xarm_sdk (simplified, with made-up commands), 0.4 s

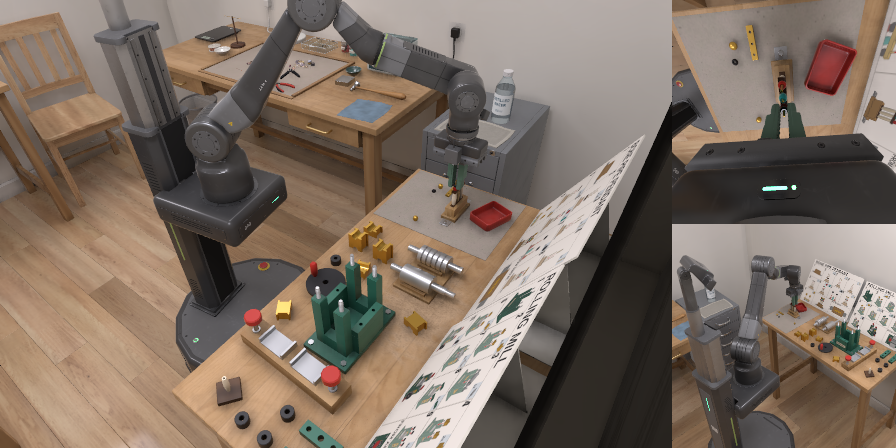R 664 159 102, 0 0 -100, 99 -15 0, 11. Base. Camera 900 -751 753, -42 64 -64, 87 49 -7
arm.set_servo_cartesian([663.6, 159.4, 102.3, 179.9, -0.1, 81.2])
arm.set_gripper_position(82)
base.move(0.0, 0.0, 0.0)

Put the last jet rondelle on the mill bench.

arm.set_servo_cartesian([663.8, 159.1, 112.7, 179.9, 0.0, 81.2])
arm.set_gripper_position(0)
base.move(0.1, 0.1, 0.0)
